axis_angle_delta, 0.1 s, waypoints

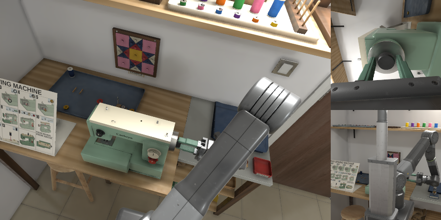R 424 -26 206, 2 100 0, 9 0 -100, 44. Base. Camera -2 23 892, 64 5 -77, 22 -97 12

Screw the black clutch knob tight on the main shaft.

position: 0.0 0.0 0.0; rotation: -0.01 -1.00 0.00 16.6
base: 0.0 0.0 0.0
